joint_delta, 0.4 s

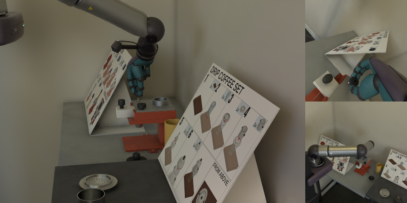R joints 52 86 60 76 -35 65 -110, 530 -63 128, 6 2 -100, -33 94 0, 18, tips 14 29 124, 23 60 124, 7 63 125, -10 43 56, -22 42 51. Torso joints 857. Base. Camera 475 -1520 509, 7 96 -28, 100 -7 -1

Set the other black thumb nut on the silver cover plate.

R512508490513501452529485t503527490i498491497m499483492r500499500l501499501 B500500500
